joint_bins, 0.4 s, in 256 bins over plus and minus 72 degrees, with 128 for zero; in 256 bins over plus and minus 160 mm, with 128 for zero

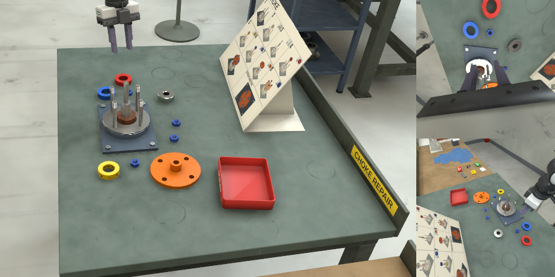R joints -62 93 76 109 76 92 32, 706 19 182, 4 -20 -98, 99 16 0, 36. Torso joints 662. Base. Camera 327 -1217 896, 38 68 -62, 90 -42 10

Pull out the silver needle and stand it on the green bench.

151 137 131 131 127 132 126 83 128 128 128 128
